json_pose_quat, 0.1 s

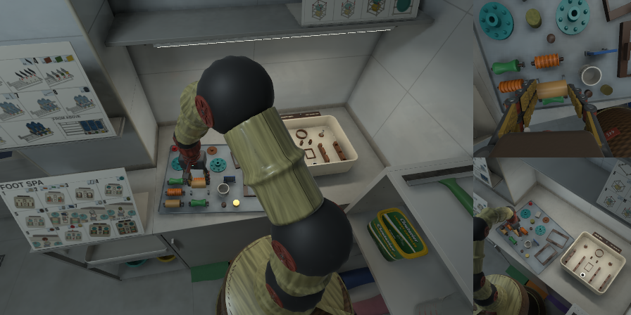R 522 31 935, 1 0 -100, -60 -80 -1, 60. Base. Camera 40 153 1738, 50 -32 -81, -54 -84 0
{"arm": {"position": [0.522, 0.031, 0.935], "rotation": [0.001, -0.949, 0.316, -0.004], "gripper": 0.060}, "base": [0.000, 0.000, 0.000]}

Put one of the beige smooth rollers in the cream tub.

{"arm": {"position": [0.515, -0.007, 0.972], "rotation": [0.002, -0.951, 0.310, 0.000], "gripper": 0.051}}
